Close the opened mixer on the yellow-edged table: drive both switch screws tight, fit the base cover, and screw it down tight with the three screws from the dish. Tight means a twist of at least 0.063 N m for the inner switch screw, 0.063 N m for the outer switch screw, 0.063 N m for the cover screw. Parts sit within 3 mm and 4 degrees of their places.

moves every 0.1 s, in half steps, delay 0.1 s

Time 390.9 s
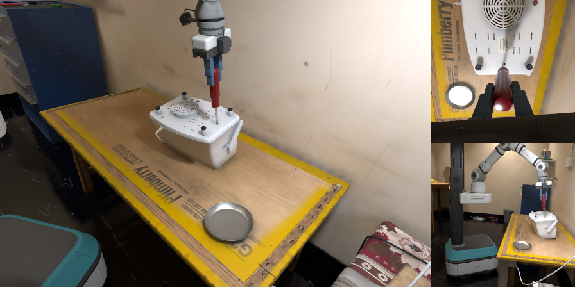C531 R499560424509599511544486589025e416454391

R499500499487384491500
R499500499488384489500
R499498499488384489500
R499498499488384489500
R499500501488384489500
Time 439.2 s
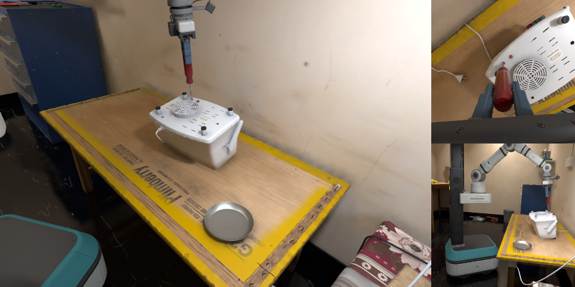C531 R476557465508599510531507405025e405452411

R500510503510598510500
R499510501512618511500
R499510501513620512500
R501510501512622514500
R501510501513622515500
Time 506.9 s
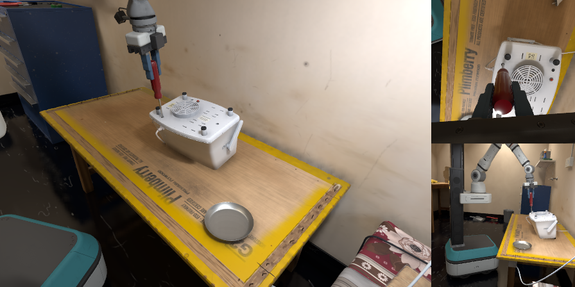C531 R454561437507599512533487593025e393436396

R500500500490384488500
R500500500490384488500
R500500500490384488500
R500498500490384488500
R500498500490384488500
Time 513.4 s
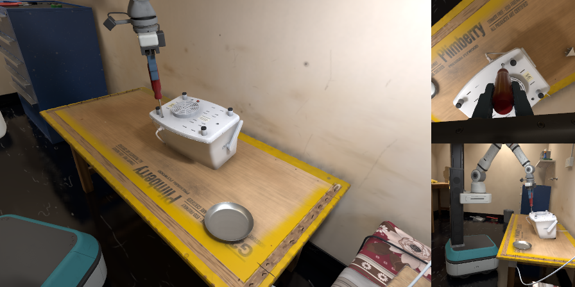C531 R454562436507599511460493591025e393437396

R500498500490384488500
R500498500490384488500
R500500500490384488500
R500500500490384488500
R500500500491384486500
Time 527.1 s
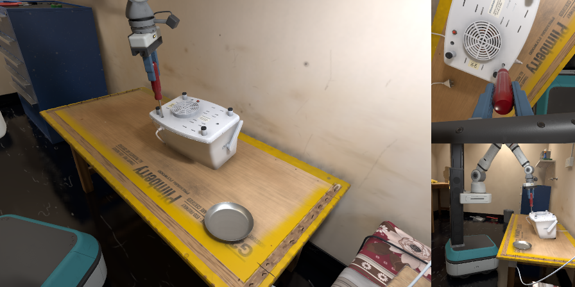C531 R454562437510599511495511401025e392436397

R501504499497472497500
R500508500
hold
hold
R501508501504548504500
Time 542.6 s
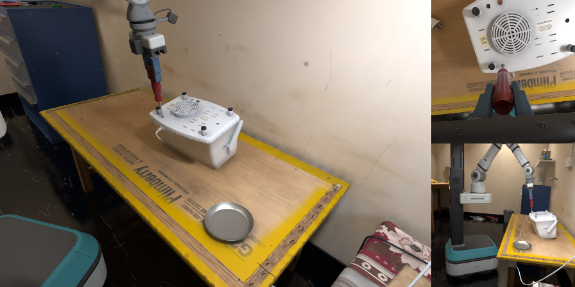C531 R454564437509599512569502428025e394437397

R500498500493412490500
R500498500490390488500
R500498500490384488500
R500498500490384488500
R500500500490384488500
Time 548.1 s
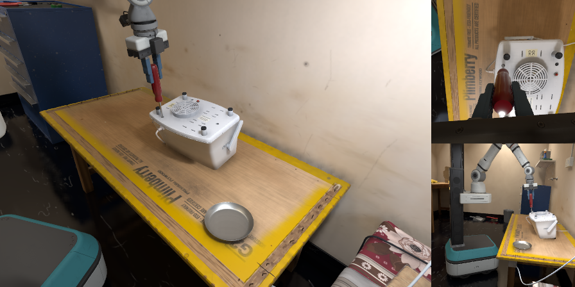C531 R454564436507599512558486580025e394438397

R500508503504542504500
R501508501504542504500
R501508501504542504500
R501508501504542504500
R501508501504542504500
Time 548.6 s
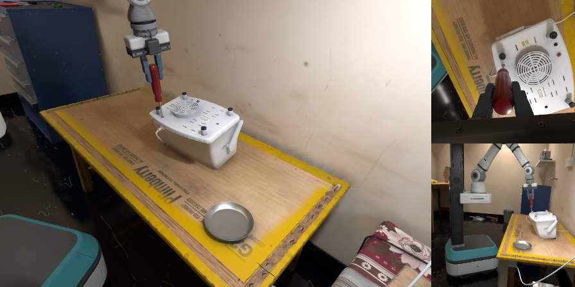C531 R454564437508599512583487553025e394438397

R500508503503542503500
R500508503503542503500
R500508500504542504500
R500508500504542504500
R501508501504542504500
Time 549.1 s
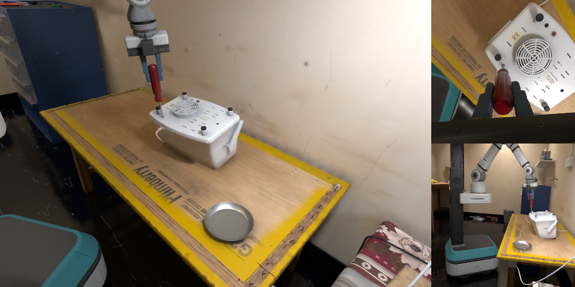C531 R454564436508599513597489520025e394437397

R500508503503542503500
R501508501504542504500
R501508501504542504500
R501508501504542504500
R499508501503542503500
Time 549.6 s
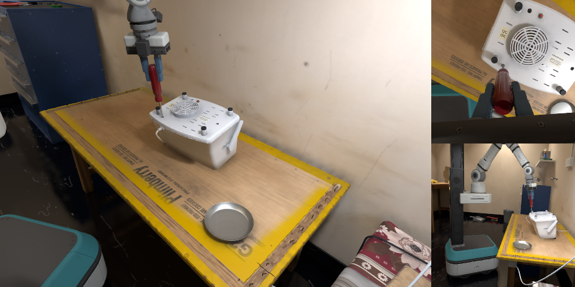C531 R455564437509599512598494483025e394437397

R499508501503542503500
R501508501504542504500
R501508501504542504500
R500500500500496500500
hold
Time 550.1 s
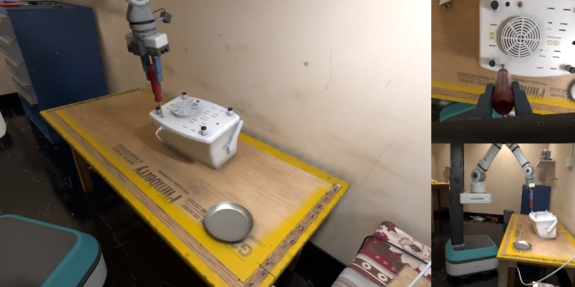C531 R454564437509599512588497452025e394437397

hold
hold
hold
R500496500
R500490500
R499478499
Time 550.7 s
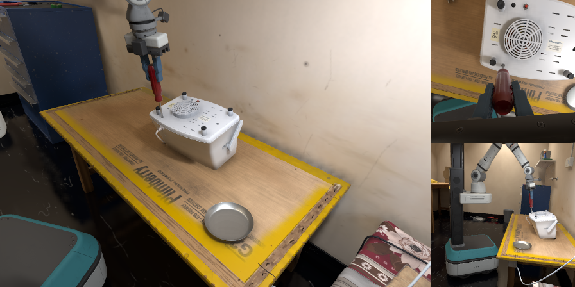C531 R454564437509599512592496461025e394437397

R497466494
R495452490
R501442484501500501500
R515442473506500503500
R531448458512502505500
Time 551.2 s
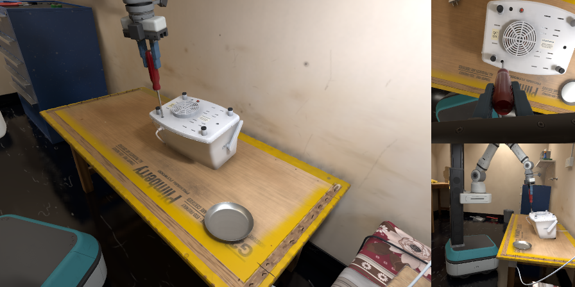C531 R454552434509599513592497461025e388433393

R552462439519504509500
R568474424523506510500
R577492411529506510500
R577504405531506507500
R576512401535506503500
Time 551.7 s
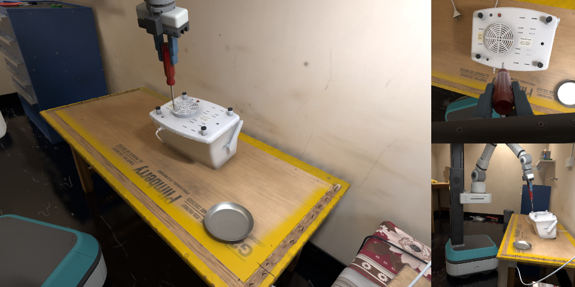C531 R471545415501594533590513458025e394433381

R571516397538506500500
R564522393541504494500
R558528393543504488500
R553538396546508483500
R546548401547508478500
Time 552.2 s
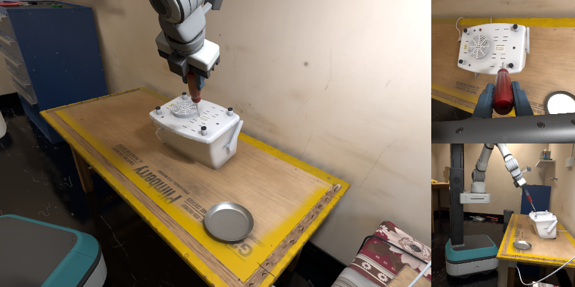C531 R489551388507576565589526461025e411445361

R535564410544510476500
R527580421541512473500
R515596440537514475500
R504610455536514476500
R492616471533516476500
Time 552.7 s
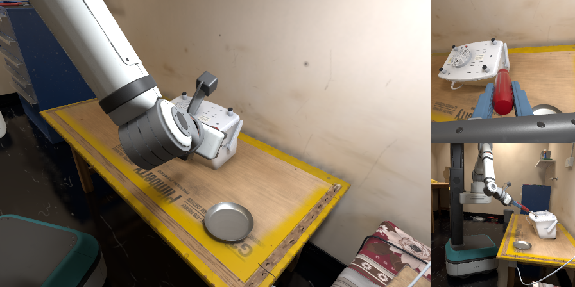C531 R496572367527542587590522461025e425469338

R482618484529520478500
R472618498523522478500
R466618507520524478500
R464614515516526477500
R465608520512528476500
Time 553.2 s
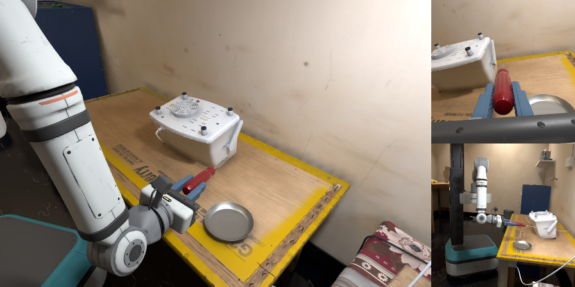C531 R490603365550513586585514449025e433503326

R468596520505526477500
R471584519502522480500
R479568516499518486500
R486556512498512490500
R492538506498506493500
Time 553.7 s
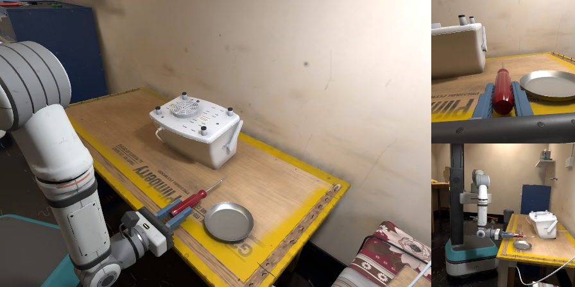C531 R482626370567499574574502433025e435531329

R496528502
R499518501
R500510500500500500511
hold
R500502500
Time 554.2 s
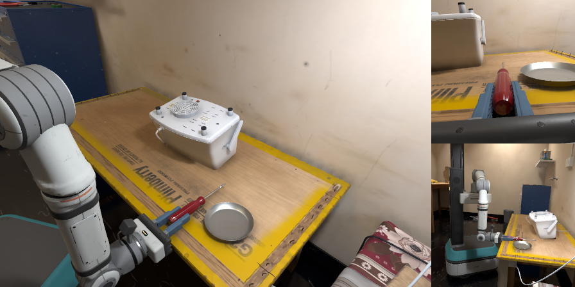C531 R481632370569498573573499431028e434539330

hold
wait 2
R499494501
R499486501500500500505
R501474501497496497500
R501468501493490493506
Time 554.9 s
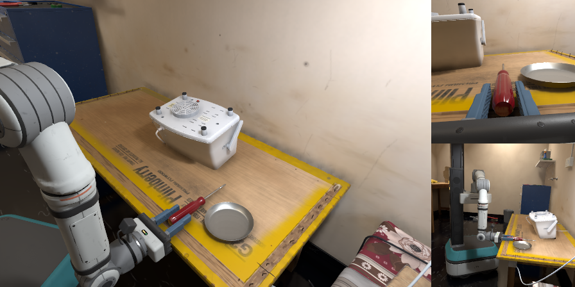C531 R481631370568498573573500431036e434538330

R503464500485478486500
R501466501477464478500
R503474500466452472500
R503480500459442465505
R503486500453438462500
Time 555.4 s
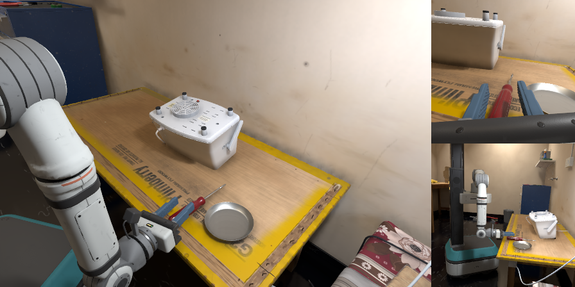C531 R482622370548503588586477454042e434529327

R503488500452436464500
R501490501453436465500
R504492501453434465500
R504496504452434466500
R504498504454432468500
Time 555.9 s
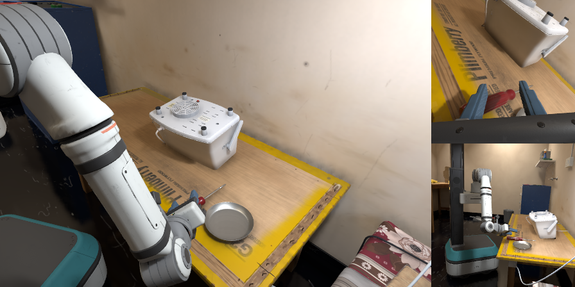C531 R483619370498534594578442523047e437520332

R505502507455430469500
R506506508456430470500
R506508508459428473500
R507508507459426476500
R506508508460426479500
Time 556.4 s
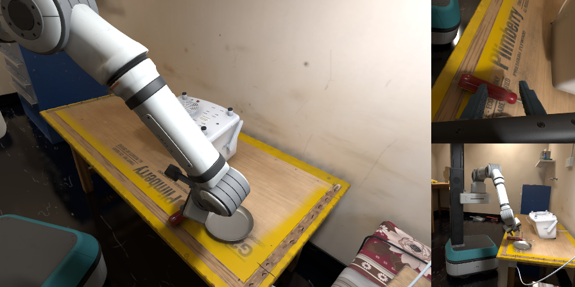C531 R484620372463572559525447581047e442511349

R506508508461424480500
R506506508464422483500
R505508507466422487500
R505506507470430491500
R505506507476440494500
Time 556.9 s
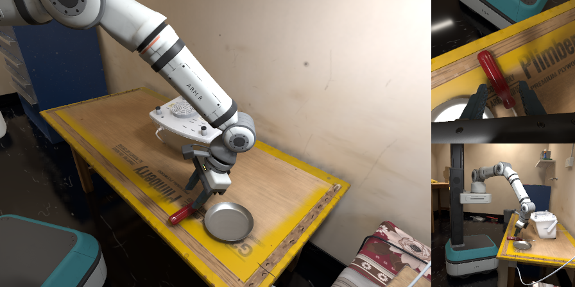C531 R486622374457590500455478586047e443506371

R504504504481458496500
R500502503487474499500
R499502501494486500500
hold
hold
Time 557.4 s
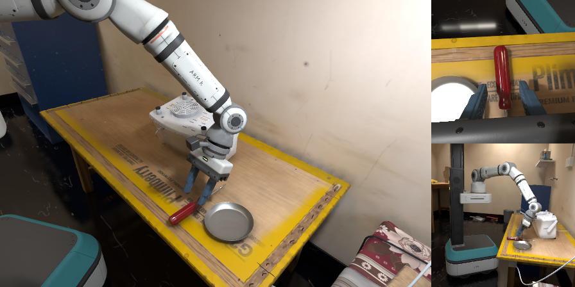C531 R487623375464589473426491567047e442505381

R499504499
R494508497500502500495
R493516496
R493522496500500500493
R494528497
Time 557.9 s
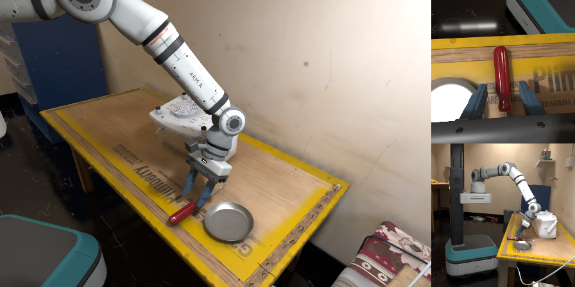C531 R486625374464589473427491567045e442506381

R494528497
R496526499
R499522499
R500516500
R500510500
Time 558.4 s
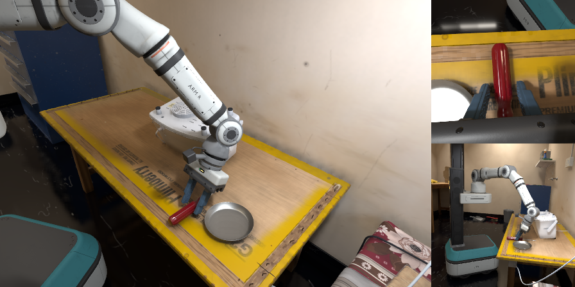C531 R485632374464589473427491567040e442511381

hold
hold
R500500500500500500460
hold
hold
hold
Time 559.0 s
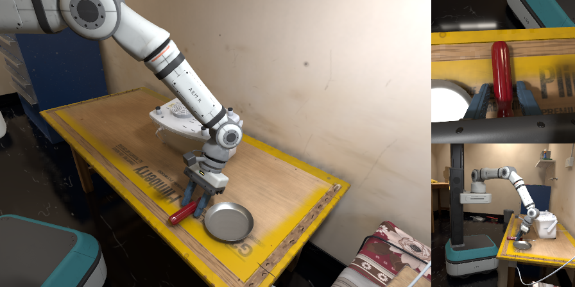C531 R485633374464589473427491567038e443512381

hold
hold
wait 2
R501492499
R506486497500496500500
R517476494499486499500
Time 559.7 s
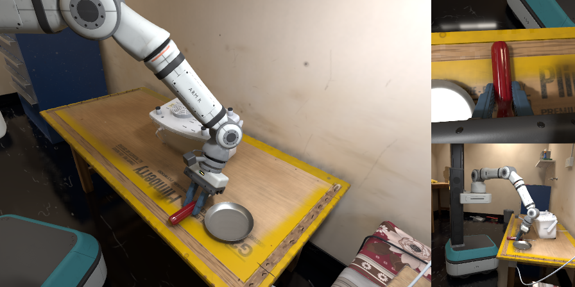C531 R485633374464589473427491567026e443512381

R532470489499472499500
R557468482498454496500
R583474479497436494500
R604482485497422492500
R617492497498414490500
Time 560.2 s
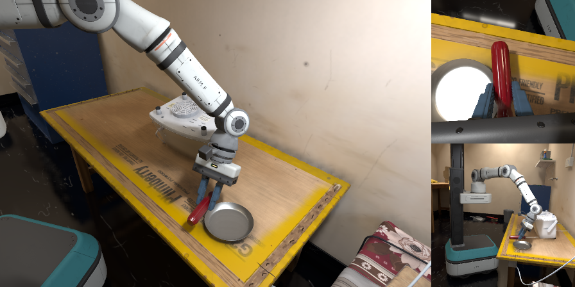C531 R497626370477590463408493540026e442510382

R624498514498410487500
R626502529499410486500
R618508544502414486500
R608514551505420486500
R585520552507434487500
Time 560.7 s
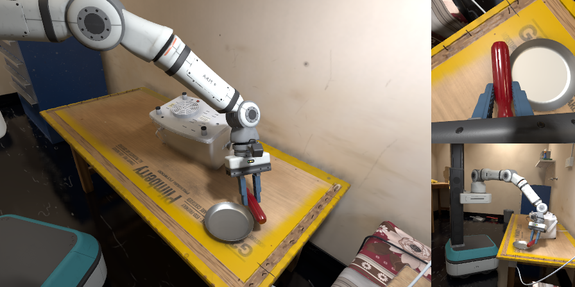C531 R529626375519590461407503462026e442519385

R564524546505448488500
R541526532504466493500
R522524520503482497500
R509516508501492499500
R503510503501496499512
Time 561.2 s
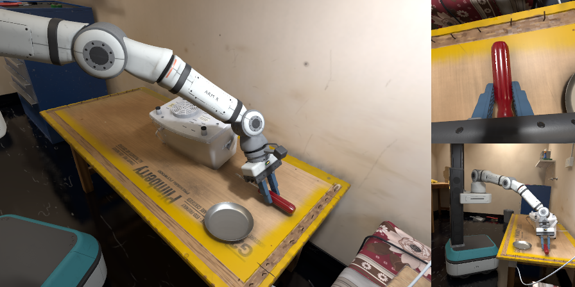C531 R544632386538589476430511429026e441533385

hold
hold
hold
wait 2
R500494500
R500486500
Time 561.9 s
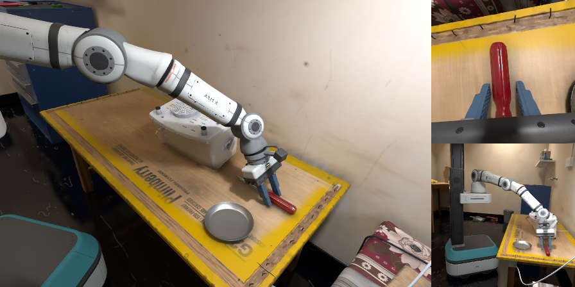C531 R544633386539589478432512428038e441534384

R496472499
R491462495500500500507
R483446489
R470436483500502500515
R459426476
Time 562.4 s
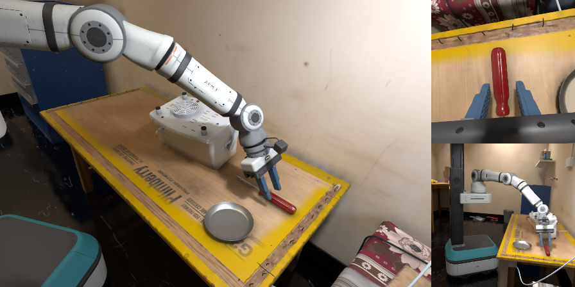C531 R542625385539589478432512428042e442520384

R451426471499500501509
R451432471
R457440476
R470458483
R481474488
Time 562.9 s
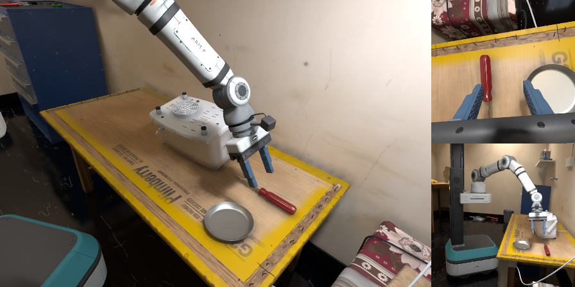C531 R531606378540589477432512428060e439491381

R491490495
hold
hold
R500500500
hold
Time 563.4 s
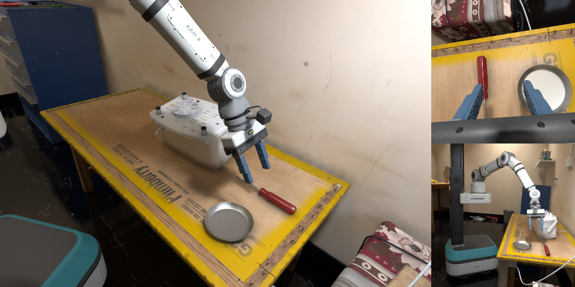C531 R528603377539589477431512428060e437486380

hold
hold
hold
hold
hold
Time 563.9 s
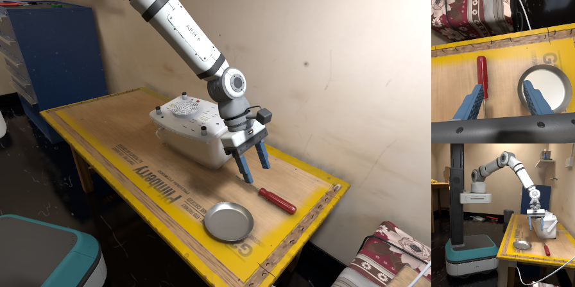C531 R528603377539589477431512428060e437486380

done
